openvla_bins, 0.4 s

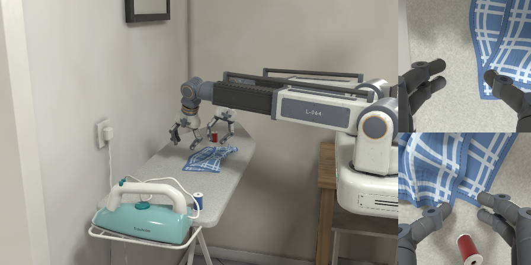R 74 27 1818, -32 91 27, -95 -31 -6, 30, tips 0 -24 145, 12 23 147, -12 23 147. L -54 39 1618, -14 77 62, 90 36 -26, 45, tips 0 32 146, 12 -30 147, -12 -30 147. Camera 1451, 0 -96 -28

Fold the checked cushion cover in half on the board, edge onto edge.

128 134 130 128 128 128 60 128 128 128 128 128 128 128 128 128 128 128 128 128 128 128 91 128 128 128 128 128 128 128 128 128
